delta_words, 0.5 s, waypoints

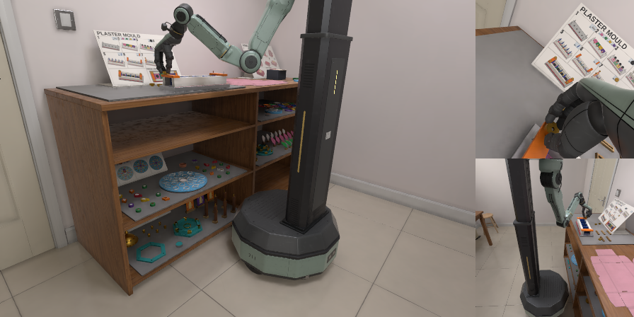R -341 65 1357, 0 100 0, -78 0 62, 15, tips 18 39 148, 32 73 150, 7 74 150, -14 51 68. Base. Camera 1045, 1 35 94, 100 -2 0

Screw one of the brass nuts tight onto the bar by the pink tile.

R right 1 away 2 tipaway 0 open 7t500496500i499504500m500503500r500500500
